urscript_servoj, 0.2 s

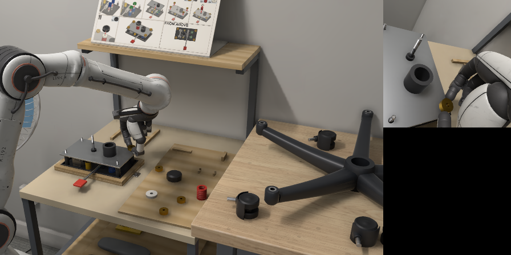R joints 20 16 101 26 70 -115, 617 -45 58, 2 4 -100, 59 80 5, 12, tips 24 42 155, 26 87 157, 9 63 98, -14 58 88, -31 57 79. Torso joints 342. Base. Camera -494 -786 785, 81 39 -44, 43 -90 1
servoj([0.3436, 0.2770, 1.7590, 0.4529, 1.2217, -2.0076])
rq_move(232)
set_thumb([0.024, 0.042, 0.155])
set_index([0.026, 0.087, 0.157])
set_middle([0.009, 0.063, 0.098])
set_ring([-0.014, 0.058, 0.088])
set_little([-0.031, 0.057, 0.079])
set_torso([0.342])
set_base([0.000, 0.000, 0.0000])

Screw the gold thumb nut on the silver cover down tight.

servoj([0.3427, 0.2749, 1.7614, 0.4545, 1.2190, -2.0071])
rq_move(226)
set_thumb([0.018, 0.040, 0.155])
set_index([0.032, 0.089, 0.157])
set_little([-0.030, 0.057, 0.079])
set_base([0.000, 0.000, 0.0002])
